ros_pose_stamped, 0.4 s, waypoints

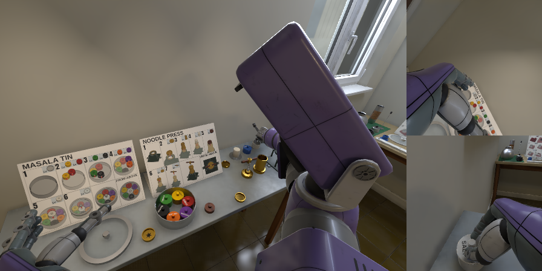R 200 -838 894, 42 -34 -84, -62 -78 0, 7, tips 15 31 124, 15 62 125, 7 44 75, -10 40 66. L 428 245 1333, 47 -86 -18, -87 -49 10, 96, tips 15 12 123, 21 -106 124, 4 -106 125, -13 -107 122. Base. Camera 161 335 1631, 30 -78 -55, -91 -40 6
right_pose: {position: {x: 0.2004, y: -0.8377, z: 0.8938}, orientation: {x: 0.906, y: -0.317, z: 0.267, w: 0.093}}
right_gripper: {position: 0.0073}
right_thumb: {thumb_x: 0.0155, thumb_y: 0.0308, thumb_z: 0.1241}
right_index: {index_x: 0.0154, index_y: 0.0622, index_z: 0.1253}
right_middle: {middle_x: 0.0066, middle_y: 0.0439, middle_z: 0.0747}
right_ring: {ring_x: -0.0099, ring_y: 0.0401, ring_z: 0.0658}
left_pose: {position: {x: 0.4283, y: 0.2453, z: 1.3330}, orientation: {x: 0.680, y: -0.360, z: 0.532, w: 0.354}}
left_gripper: {position: 0.0960}
left_thumb: {thumb_x: 0.0150, thumb_y: 0.0120, thumb_z: 0.1231}
left_index: {index_x: 0.0211, index_y: -0.1056, index_z: 0.1242}
left_middle: {middle_x: 0.0040, middle_y: -0.1062, middle_z: 0.1253}
left_ring: {ring_x: -0.0126, ring_y: -0.1069, ring_z: 0.1215}
base: {forward: 0.0000, left: 0.0000, turn_left: 0.000}

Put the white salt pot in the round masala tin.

right_pose: {position: {x: 0.2000, y: -0.8377, z: 0.9050}, orientation: {x: 0.905, y: -0.317, z: 0.267, w: 0.093}}
right_gripper: {position: 0.0002}
right_thumb: {thumb_x: 0.0150, thumb_y: 0.0356, thumb_z: 0.1242}
right_index: {index_x: 0.0159, index_y: 0.0562, index_z: 0.1254}
right_middle: {middle_x: 0.0065, middle_y: 0.0439, middle_z: 0.0747}
right_ring: {ring_x: -0.0099, ring_y: 0.0403, ring_z: 0.0651}
left_pose: {position: {x: 0.4283, y: 0.2453, z: 1.3329}, orientation: {x: 0.680, y: -0.360, z: 0.532, w: 0.354}}
base: {forward: -0.0001, left: 0.0001, turn_left: 0.000}
